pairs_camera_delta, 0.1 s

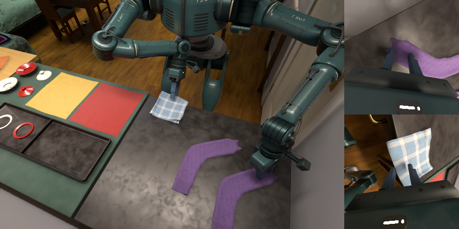R 10 -91 862, -15 91 38, -33 31 -89, 34. L 309 195 635, 16 73 66, -85 44 -29, 36. Base. Camera 1414, -5 -60 -79

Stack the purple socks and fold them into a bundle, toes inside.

R: position x=+2 y=-13 z=-7 rotation rx=+4.0 ry=+1.3 rz=-1.2 | L: position x=+1 y=+1 z=+3 grip=-9 | base forward=+0 left=+0 turn_left=+0.0
